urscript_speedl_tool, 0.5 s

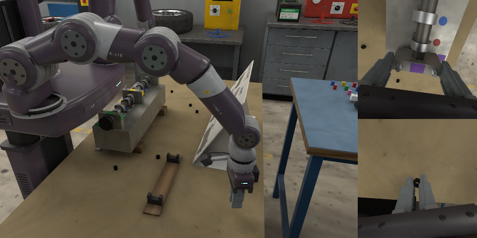R 155 575 561, 0 100 0, -3 0 100, 12. L -138 454 1230, 0 100 0, -97 0 25, 84. Base. Camera 627, 0 49 87, 100 0 0

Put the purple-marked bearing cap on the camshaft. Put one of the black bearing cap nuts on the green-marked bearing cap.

speedl(in_tool([0.000, 0.001, 0.000, 0.00, 0.00, 0.00]), a=5) # right
rq_move(255) # right
speedl(in_tool([-0.002, 0.000, -0.037, 0.00, 0.00, -0.02]), a=5) # left
rq_move(0) # left
set_base([0.000, 0.000, 0.000])
